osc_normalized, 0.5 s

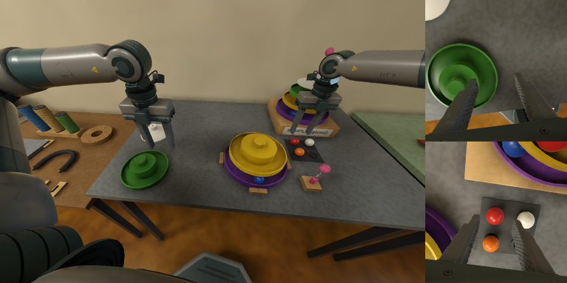R 688 -221 934, 1 0 -100, 16 -99 1, 54. L 418 279 978, 1 0 -100, 16 -99 0, 62. Camera 135 22 1324, 69 19 -69, 26 -97 0

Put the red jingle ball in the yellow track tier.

[-0.001, 0.002, 0.002, 0.000, 0.000, 0.000, 0.15, -0.130, 0.355, -0.051, 0.000, 0.000, 0.000, 0.03]
